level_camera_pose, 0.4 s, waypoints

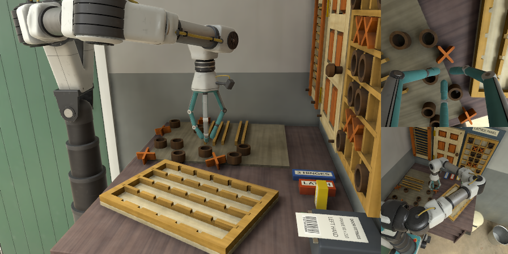R 35 363 974, 0 100 -1, -90 0 -43, 23, tips 0 -17 199, 15 9 200, -16 8 200. Base. Camera 458, -1 32 95, 100 4 0
R509591493500600499410500457023t500500500i500500500m500500500 B500500500

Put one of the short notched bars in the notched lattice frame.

R511591533500600500400500503022i499499500
